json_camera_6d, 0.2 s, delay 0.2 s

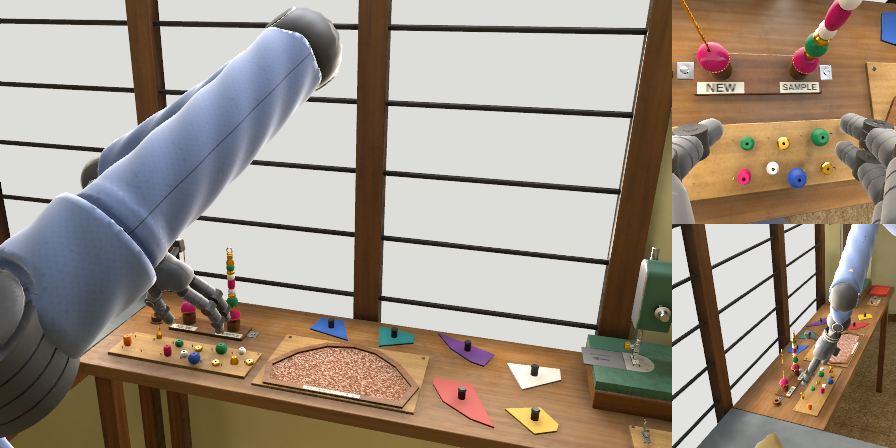R -294 196 1283, 29 73 62, 91 -1 -42, 114, tips 0 -72 177, 15 65 178, -15 65 178. Camera 1493, 1 -94 -33
{"arm": {"position": [-0.294, 0.196, 1.283], "rotation": [0.300, -0.681, 0.668, 0.909, -0.009, -0.417], "gripper": 0.114, "thumb": [0.000, -0.072, 0.177], "index": [0.015, 0.065, 0.178], "middle": [-0.015, 0.065, 0.178]}}

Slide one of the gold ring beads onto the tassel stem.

{"arm": {"position": [-0.280, 0.207, 1.269], "rotation": [0.384, -0.669, 0.637, 0.862, 0.013, -0.507], "gripper": 0.084, "thumb": [0.000, -0.058, 0.176], "index": [0.015, 0.046, 0.177], "middle": [-0.015, 0.047, 0.177]}}
